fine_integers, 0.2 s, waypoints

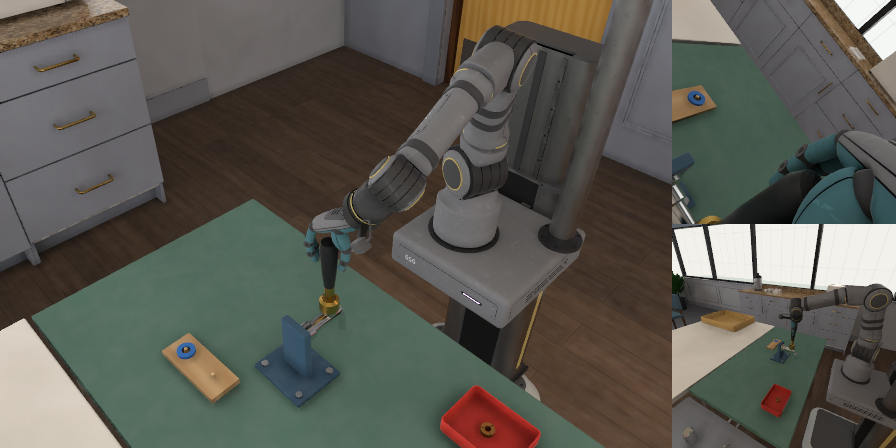R 442 -12 219, 0 0 -100, 21 -98 0, 35, tips 13 15 105, 20 63 106, 5 62 105. Base. Camera 943 516 899, -54 -55 -64, -72 70 0
44191,-1176,21871,-31221,-3320,-2,3489,1305,1483,10482,1990,6267,10562,485,6197,10475,0,0,0

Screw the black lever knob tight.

44295,-1101,21734,-28888,-12316,6,3545,1248,1520,10480,1987,6368,10558,482,6280,10472,12,-21,-2
